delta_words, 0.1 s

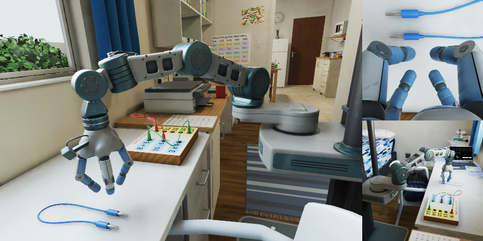R -213 314 482, 1 100 0, -46 0 89, 38, tips 0 -29 158, 29 0 157, 0 28 158, -29 0 158. Base. Camera 1140, -2 30 95, 100 5 0

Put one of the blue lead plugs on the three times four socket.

R down 7 away 1 tipaway 0 open 1t500500499i500500500m500500500r500500499 B500500500
